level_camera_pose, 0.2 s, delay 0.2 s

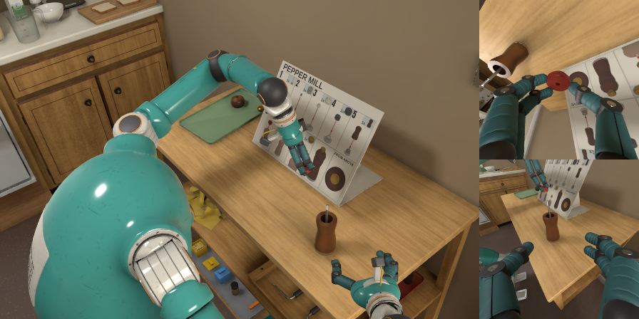R 189 802 598, -6 37 93, 100 0 6, 80, tips 0 -49 146, 12 48 147, -12 48 147. L 113 790 921, 35 93 -9, -2 10 99, 27, tips 0 23 145, 12 -26 147, -12 -17 145. Base. Camera 960, -5 64 77, 100 8 0
R547701399494537593600500506080t500500500i500500500m500500500 L528697480535593491498510599027t500500500i500500500m500500500 B500500500

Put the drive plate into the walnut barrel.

L535692455533593484518511598012t500494498i500511497
